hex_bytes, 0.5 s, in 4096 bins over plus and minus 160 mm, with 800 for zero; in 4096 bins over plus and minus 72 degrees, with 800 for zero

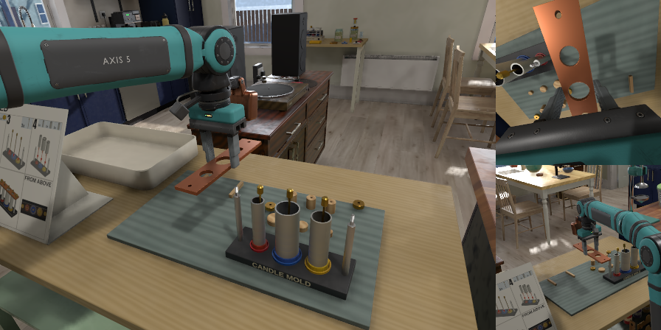R -71 303 594, 3 100 -2, -86 4 52, 55. Camera 489, -2 48 88, 100 5 0

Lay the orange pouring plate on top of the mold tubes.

8B75EE71C8128005CE990
